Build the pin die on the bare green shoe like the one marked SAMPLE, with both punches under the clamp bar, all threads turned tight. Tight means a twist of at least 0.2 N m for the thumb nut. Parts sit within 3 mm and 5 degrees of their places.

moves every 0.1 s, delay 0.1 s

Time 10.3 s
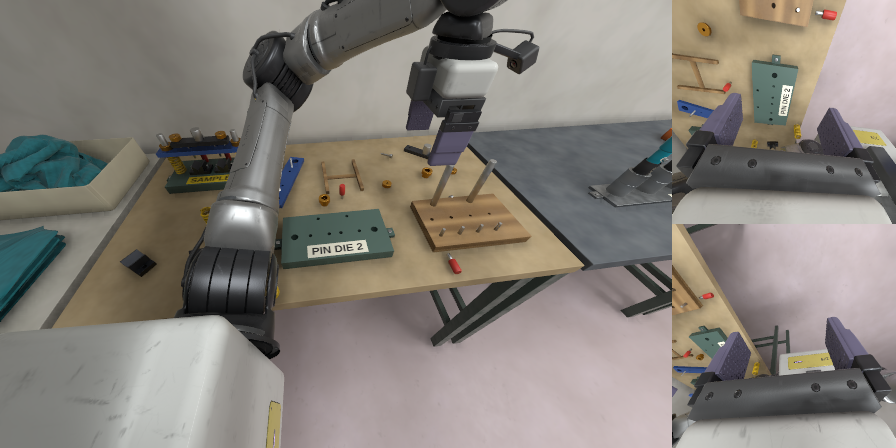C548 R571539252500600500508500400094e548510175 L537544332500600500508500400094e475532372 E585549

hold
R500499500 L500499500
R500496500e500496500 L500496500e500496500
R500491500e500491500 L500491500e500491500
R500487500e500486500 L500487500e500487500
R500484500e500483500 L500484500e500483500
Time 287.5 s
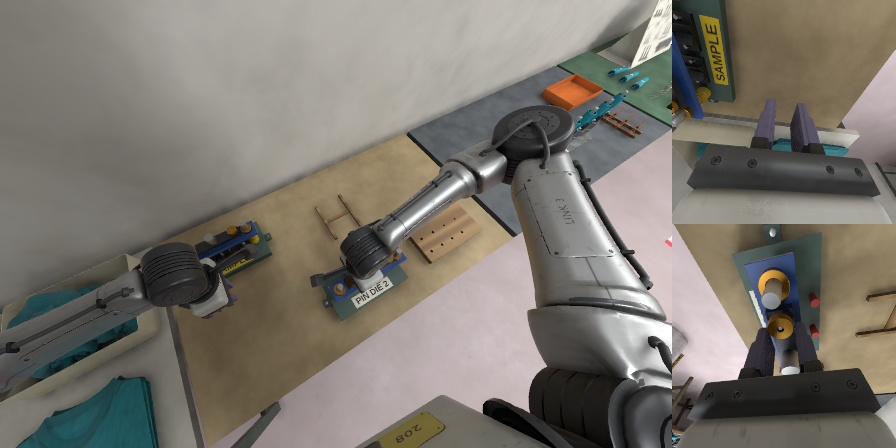C562 R514643288500600500449500586029e582569325 L441630274500600500551500414021e376579224 E476562

R473500486
R496500491e491498501
R525500502
R539500512
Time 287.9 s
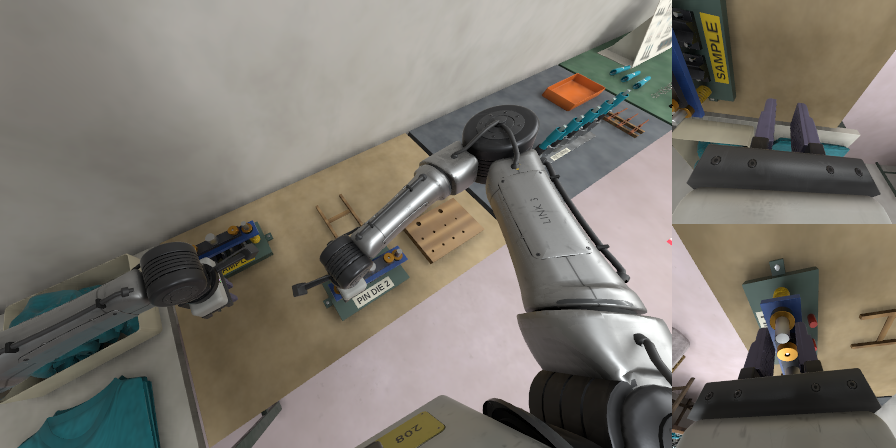C562 R507643283500600500449500586029e570569326 L440629274500600500551500414021e376579224 E476562

R527500514
R503500509
R476500498
R462500488
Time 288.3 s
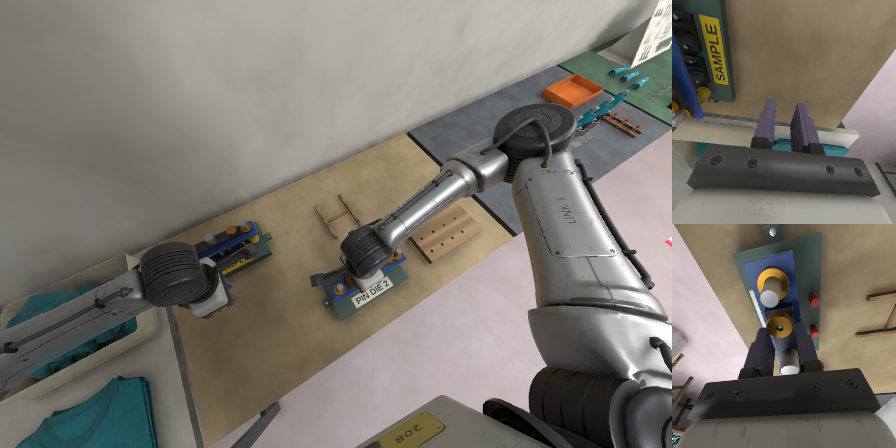C562 R514643288500600500449500586029e582568325 L441629274500600500551500414021e376579224 E476562

R473500486
R496500491
R524500502
R539500512e545493496
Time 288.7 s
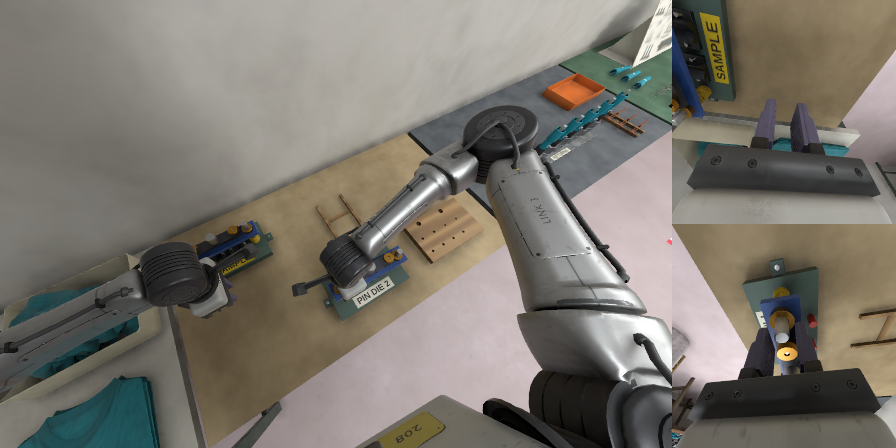C562 R507643283500600500449500586029e571570326 L440629274500600500551500414021e376579224 E476562

R527500514
R505500509
R488501499
R482500492
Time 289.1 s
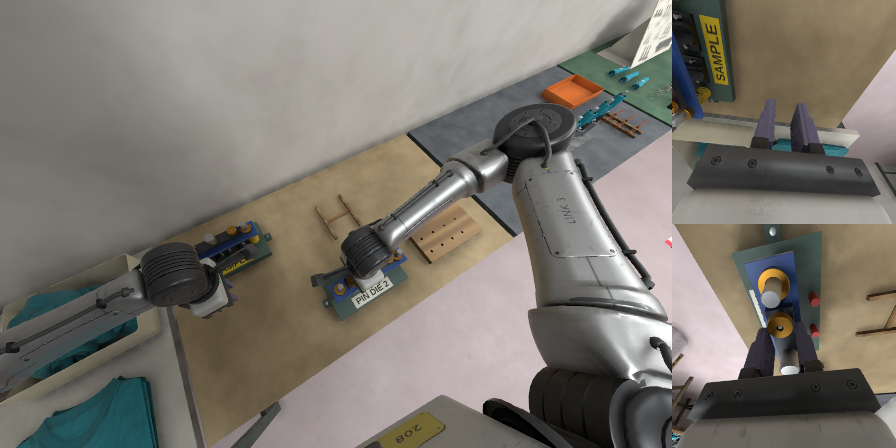C562 R515643288500600500449500586029e583568325 L441630274500600500551500414021e376579223 E476562

R487500493
hold
hold
R500500500
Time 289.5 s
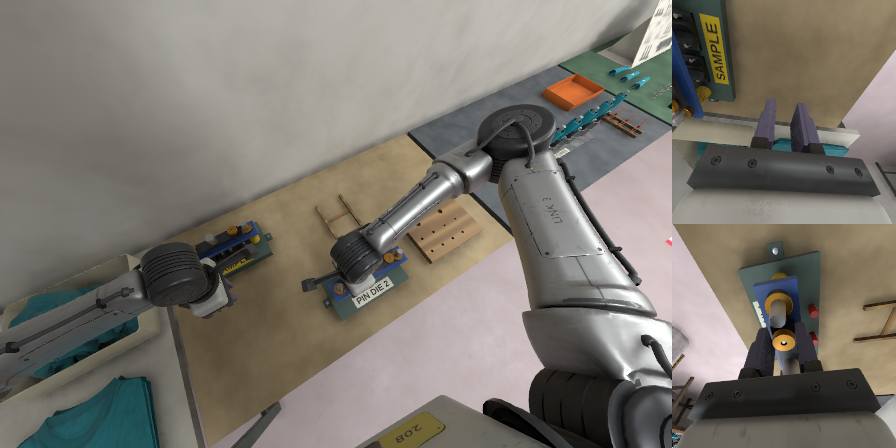C562 R511643285500600500449500586029e576569326 L440630274500600500551500414021e376579224 E476562

R500500501500496500505
R503500503500476500500
R506500506500454500500
R504500506500445500500e499483500
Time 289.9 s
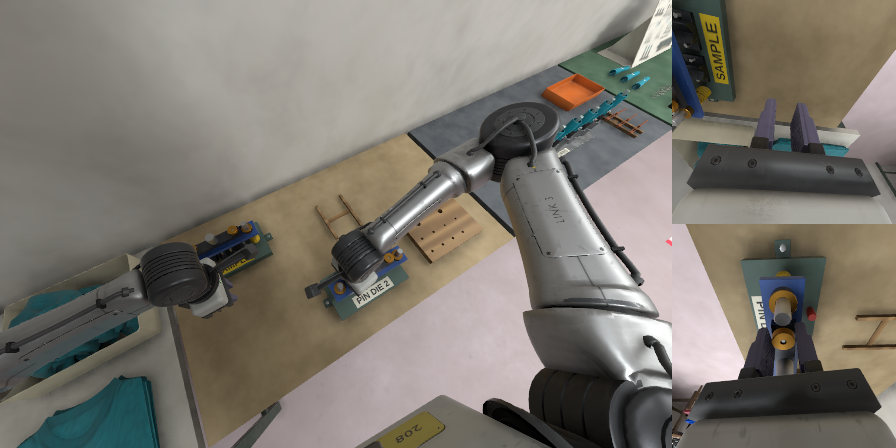C562 R512643286500600500430500571029e577568326 L440630274500600500551500414021e376579224 E476562

R500500503500447500500
R498500500500466500500
R499500500
hold
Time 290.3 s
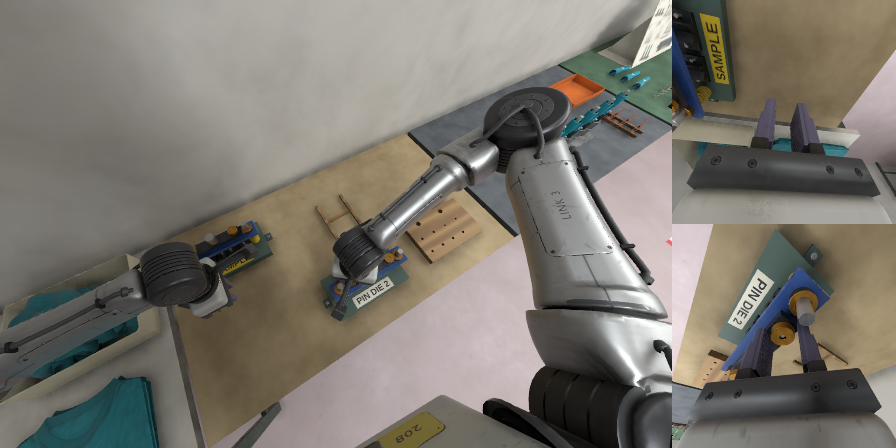C562 R512643287500600500401500517034e576562325 L440629274500600500551500414021e376579224 E476562

R500500500500500500500
hold
R500500500500500500467
hold
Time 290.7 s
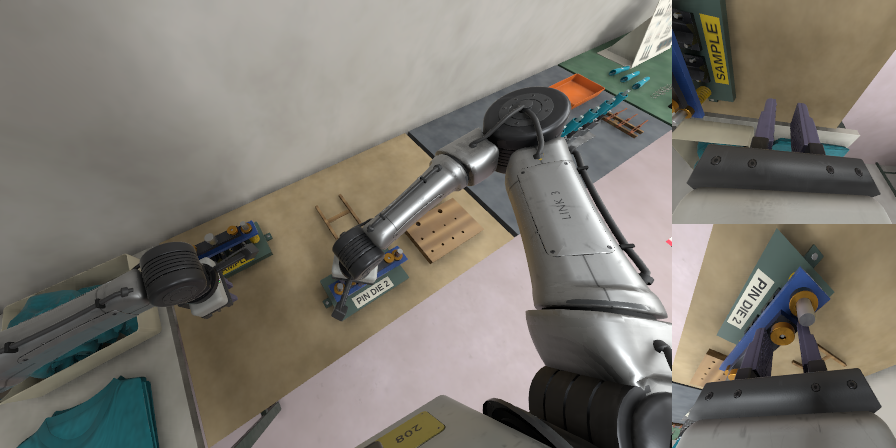C562 R512643287500600500401500516034e575562325 L440629274500600500551500414021e376579224 E476562

hold
hold
hold
hold
R500500499500504500500
